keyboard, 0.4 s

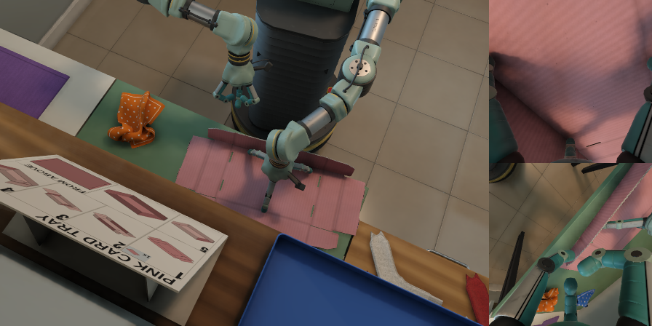R 12 1077 647, 0 93 -37, -19 -37 -91, 10, tips 0 0 147, 17 10 108, -16 10 108. L 128 1189 452, 0 100 0, -31 0 -95, 142, tips 0 109 127, 95 -55 129, -95 -55 129. Base. Camera 1191, 3 92 39, 100 -3 0

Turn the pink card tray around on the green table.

L> a1 f6
